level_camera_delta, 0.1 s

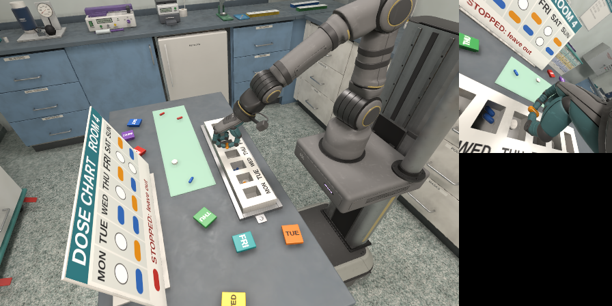R -21 475 552, 1 100 0, -100 1 4, 1, tips 14 27 90, 16 45 91, 6 37 53. Base. Camera 536, -2 67 74, 100 2 0

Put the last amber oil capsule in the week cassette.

R517513500500525501499t500506498i501494497m500500501 B500500500
